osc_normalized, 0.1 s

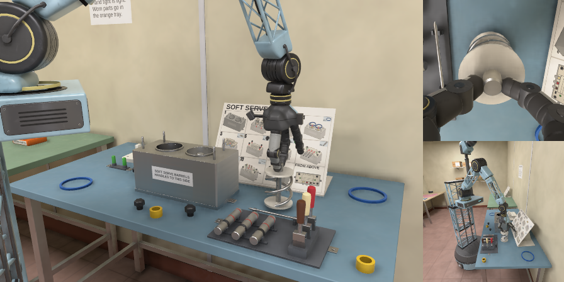R 702 0 144, 3 2 -100, 78 62 4, 17, tips 0 -22 175, 30 113 166, 0 18 177, -30 113 166. Base. Camera 147 -847 486, 36 90 -26, 93 -38 -3

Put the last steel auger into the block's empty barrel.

[-0.028, 0.027, 0.082, 0.000, 0.000, 0.000, 0.97, 0.000, 0.000, 0.000, 0.000, -0.015, 0.012, 0.000, 0.000, 0.000, 0.000, -0.015, 0.012, 0.000, 0.000, 0.000]
